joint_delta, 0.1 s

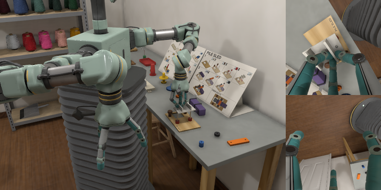R joints 7 100 6 115 -116 119 75, 327 -485 290, 0 0 -100, 0 100 0, 142, tips 0 -82 147, 71 41 147, -71 41 147. L joints 95 38 -112 131 -126 84 -72, 365 146 106, 2 -3 -100, -79 -62 1, 1, tips 0 12 146, 5 -4 145, -6 -4 144. Torso joints 413. Base. Camera 623 -986 732, -34 83 -44, 93 37 -3

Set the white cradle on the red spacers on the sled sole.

R499500500500500500500500 L479496489491477489507523t500476485i473517476m526516478
